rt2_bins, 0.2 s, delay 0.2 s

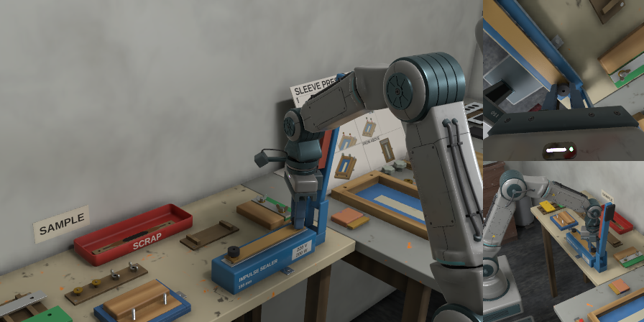R 551 -65 79, 1 0 -100, 88 -48 1, 23. Camera -312 742 727, 73 -55 -40, -59 -81 3

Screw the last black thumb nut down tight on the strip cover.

0 128 128 128 128 128 179 178
